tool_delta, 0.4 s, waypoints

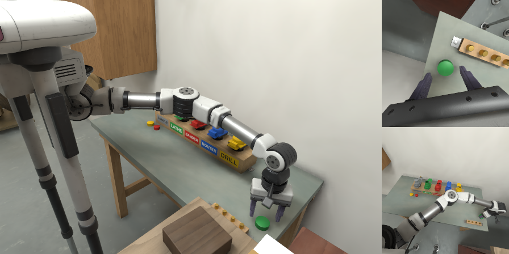R 250 590 500, 0 100 0, -97 0 24, 67. Base. Camera 640, 2 49 87, 100 -3 0

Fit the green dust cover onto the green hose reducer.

R500500535500500500500 B500500500
